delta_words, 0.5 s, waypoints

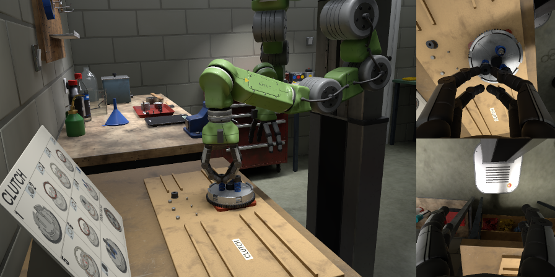R 197 374 1284, 0 100 0, 38 0 -93, 126, tips 18 -74 147, 18 74 147, -18 74 147, -18 -74 147. L 22 337 867, 0 100 0, 100 0 -4, 15, tips 18 15 146, 18 -16 146, -18 -9 144, -18 9 144. Base. Camera 430, -1 26 97, 100 4 0

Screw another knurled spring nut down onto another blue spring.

R right 0 tipaway 0 L left 16 down 1 away 10 cw 60 close 15t500496498i500508497m500502499r500497499 B500500500
